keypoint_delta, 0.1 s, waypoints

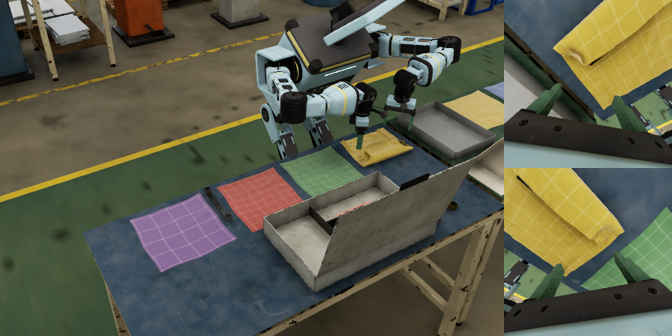R 419 1194 1758, 0 100 0, -11 0 -99, 93. L 599 1196 1866, 1 100 1, -93 0 37, 94. Base. Camera 1272, -1 61 80, 100 1 0

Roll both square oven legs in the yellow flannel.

R507500490487499507516501497 L504500489502500514496500483 B500500500
